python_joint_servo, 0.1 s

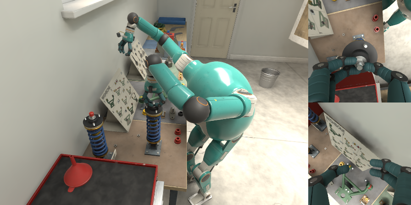R joints 144 124 -86 101 106 -103 91, 381 -515 409, 37 6 -93, 17 -98 0, 42, tips 0 -30 129, 12 29 130, -12 29 130. L joints 125 41 -65 101 -70 101 -137, 403 -10 320, 0 0 -100, -67 74 0, 7, tips 0 15 129, 12 -13 130, -12 -4 130. Torso joints 416. Base. Camera 741 686 895, -36 -73 -58, -90 44 0
right.servo_j([2.511, 2.158, -1.504, 1.768, 1.856, -1.793, 1.590])
right.gripper.move(0.042)
right.move_thumb(0.000, -0.030, 0.129)
right.move_index(0.012, 0.029, 0.130)
right.move_middle(-0.012, 0.029, 0.130)
left.servo_j([2.181, 0.714, -1.128, 1.755, -1.230, 1.766, -2.396])
left.gripper.move(0.007)
left.move_thumb(0.000, 0.015, 0.129)
left.move_index(0.012, -0.013, 0.130)
left.move_middle(-0.012, -0.004, 0.130)
torso.move(0.416)
base.move(0.000, 0.000, 0.000)

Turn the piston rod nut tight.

right.servo_j([2.510, 2.158, -1.506, 1.766, 1.855, -1.791, 1.588])
right.move_thumb(0.000, -0.031, 0.129)
right.move_index(0.012, 0.030, 0.130)
right.move_middle(-0.012, 0.030, 0.130)
left.servo_j([2.183, 0.708, -1.130, 1.746, -1.231, 1.767, -2.398])
left.move_thumb(0.000, 0.016, 0.129)
left.move_index(0.012, -0.014, 0.130)
left.move_middle(-0.012, -0.005, 0.130)
